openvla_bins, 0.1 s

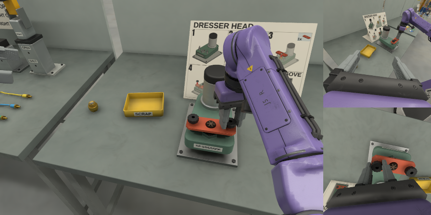R 185 38 545, 7 74 67, -99 13 -4, 30. L -357 -100 477, 88 1 47, 35 64 -68, 94. Base. Camera 1391, -7 -74 -67

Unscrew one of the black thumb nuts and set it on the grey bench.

128 128 128 125 94 98 69 128 128 128 128 128 128 255 128 128 128
